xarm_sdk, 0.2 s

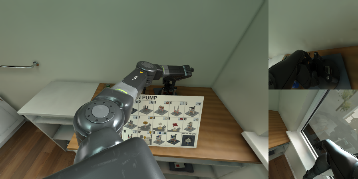R 443 -211 1308, 0 0 -100, 100 0 0, 96, tips 15 -12 123, 21 106 124, 4 106 125, -13 107 122, -28 104 102. L 553 563 948, 1 1 -100, 9 -100 -1, 16, tips 17 -24 106, 17 -68 108, 6 -44 67, -10 -42 60, -22 -40 55. Base. Head 65 41. Camera 29 78 1485, 32 69 -65, 91 -42 0
right.set_servo_cartesian([442.6, -211.0, 1307.9, -179.9, 0.1, 90.0])
right.set_gripper_position(850)
right.move_thumb(15.0, -12.0, 123.1)
right.move_index(21.1, 105.6, 124.2)
right.move_middle(3.9, 106.3, 125.3)
right.move_ring(-12.5, 106.7, 121.6)
right.move_little(-28.1, 104.4, 102.2)
left.set_servo_cartesian([552.6, 563.5, 948.0, -179.3, -0.8, 5.1])
left.set_gripper_position(146)
left.move_thumb(17.1, -24.5, 106.4)
left.move_index(17.1, -67.6, 107.7)
left.move_middle(6.1, -44.3, 67.3)
left.move_ring(-10.1, -41.6, 60.0)
left.move_little(-21.8, -39.9, 54.6)
base.move(0.0, 0.0, 0.0)
head.move(65.1, 40.8)

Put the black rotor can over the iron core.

right.set_servo_cartesian([442.6, -211.2, 1307.9, -180.0, 0.1, 90.0])
left.set_servo_cartesian([553.4, 563.4, 942.3, -179.3, -0.8, 5.0])
left.set_gripper_position(122)
left.move_thumb(16.8, -26.0, 105.9)
left.move_index(17.7, -64.5, 106.3)
left.move_middle(6.6, -44.0, 67.1)
left.move_ring(-10.3, -41.7, 60.1)
left.move_little(-21.5, -39.9, 54.6)
base.move(0.0, 0.1, 0.0)
